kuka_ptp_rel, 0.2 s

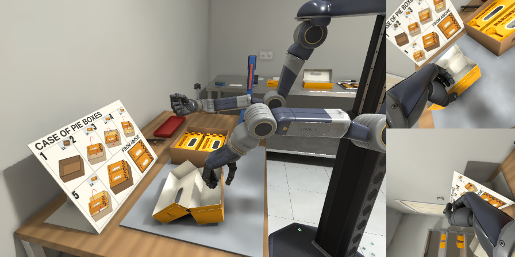R joints 35 24 3 56 112 -61 9, 608 -361 268, 49 72 49, 87 -44 -23, 0, tips 35 65 102, 20 42 64, 6 40 64, -10 37 59, -22 37 55. L joints -5 46 -23 51 32 -65 -23, 604 -12 97, -11 2 -99, -71 70 9, 22, tips 15 -28 124, 21 -65 125, 4 -65 125, -12 -66 121, -28 -68 109. Torso joints 726. Base. Camera 918 470 514, -39 -84 -39, -90 43 -2

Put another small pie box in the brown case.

L: PTP_REL {A1 -0.02, A2 -0.18, A3 0.02, A4 -0.33, A5 0.03, A6 0.44, A7 -0.24}
L: GRIP(22.1)
